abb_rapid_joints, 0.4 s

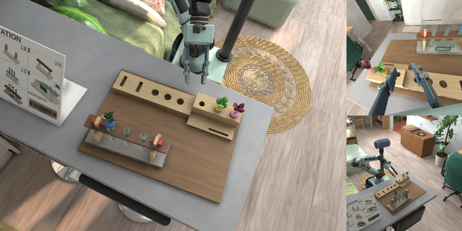R joints -58 -58 -20 131 -35 59 23, 332 49 194, 69 28 -66, 39 -92 1, 46. Torso joints 177. Base. Camera 893 77 974, -45 -6 -89, -34 94 10
MoveAbsJ [-58.1,-57.5,-19.6,131.1,-35.2,58.9,22.8], vmax, fine, tool0;
g_MoveTo 46.0;
Set_torso [176.7];
Set_base [0.0,0.0,0.0];

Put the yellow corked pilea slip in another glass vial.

MoveAbsJ [-58.8,-54.9,-11.6,138.2,-31.2,51.6,29.6], vmax, fine, tool0;
Set_base [-0.1,0.0,0.0];
